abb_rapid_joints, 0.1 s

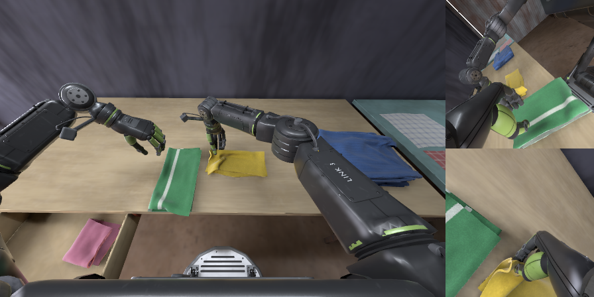R joints 82 -5 -94 46 77 -81 53, 543 42 837, -50 -8 -87, 87 -5 -49, 3, tips 8 34 125, 20 50 125, 6 55 127, -13 50 122, -28 51 109. L joints 62 62 -51 100 114 -83 -57, 426 244 969, 0 -7 -100, 1 100 -7, 31, tips 15 -24 124, 21 -70 125, 4 -70 125, -12 -70 121, -28 -72 110. Torso joints 391. Base. Head 0 49. Camera 102 3 1357, 66 0 -75, 0 -100 0
T_ROB_R: MoveAbsJ [81.8,-5.4,-94.3,45.8,77.3,-81.5,53.0], vmax, fine, tool0;
T_ROB_R: g_MoveTo 3.3;
T_ROB_R: Set_thumb [8.0,34.0,124.8];
T_ROB_R: Set_index [19.9,50.1,125.5];
T_ROB_R: Set_middle [6.4,54.6,126.6];
T_ROB_R: Set_ring [-12.7,49.8,121.5];
T_ROB_R: Set_little [-28.0,51.0,109.1];
T_ROB_L: MoveAbsJ [61.7,62.2,-50.8,99.9,113.8,-82.6,-56.5], vmax, fine, tool0;
T_ROB_L: g_MoveTo 31.2;
T_ROB_L: Set_thumb [14.9,-23.7,124.5];
T_ROB_L: Set_index [20.8,-69.8,125.2];
T_ROB_L: Set_middle [3.9,-70.1,125.2];
T_ROB_L: Set_ring [-12.4,-70.2,121.4];
T_ROB_L: Set_little [-27.7,-72.5,109.5];
Set_torso [391.1];
Set_base [0.0,0.0,0.0];
Set_head [0.0,48.7];

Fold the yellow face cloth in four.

T_ROB_R: MoveAbsJ [81.8,-5.5,-94.3,45.5,77.3,-81.5,52.9], vmax, fine, tool0;
T_ROB_R: g_MoveTo 21.8;
T_ROB_R: Set_thumb [15.0,25.0,124.8];
T_ROB_R: Set_index [20.9,69.1,125.5];
T_ROB_R: Set_middle [4.3,63.6,124.6];
T_ROB_R: Set_ring [-12.7,70.8,122.5];
T_ROB_R: Set_little [-28.0,70.0,109.1];
T_ROB_L: g_MoveTo 31.5;
T_ROB_L: Set_thumb [14.8,-23.7,124.7];
T_ROB_L: Set_index [20.5,-70.1,125.8];
T_ROB_L: Set_middle [3.9,-69.9,125.1];
T_ROB_L: Set_ring [-12.5,-69.7,121.9];
T_ROB_L: Set_little [-27.8,-72.6,109.5];
